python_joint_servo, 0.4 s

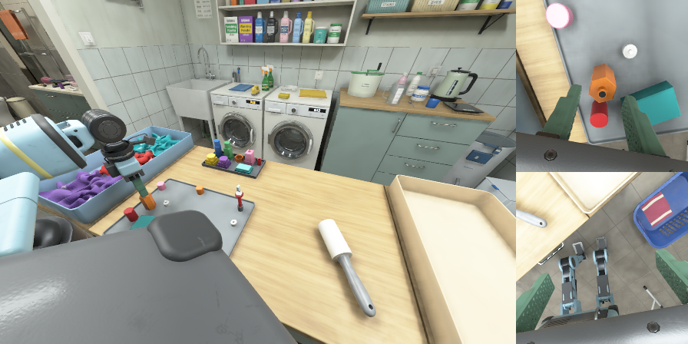R joints 144 42 -73 109 -58 114 -103, 388 -191 343, 0 0 -100, 0 -100 0, 110. L joints 122 130 -89 120 90 -95 -7, 173 608 94, 0 0 -100, 4 -100 0, 44. Torso joints 396. Base. Head 47 38. Camera 177 63 472, 53 58 -62, 73 -68 0
right.servo_j([2.505, 0.730, -1.272, 1.903, -1.012, 1.991, -1.794])
right.gripper.move(0.110)
left.servo_j([2.127, 2.264, -1.546, 2.098, 1.567, -1.663, -0.125])
left.gripper.move(0.044)
torso.move(0.396)
base.move(0.000, 0.000, 0.000)
head.move(0.824, 0.665)

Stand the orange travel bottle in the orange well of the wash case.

left.servo_j([2.120, 2.267, -1.611, 2.098, 1.536, -1.601, -0.125])
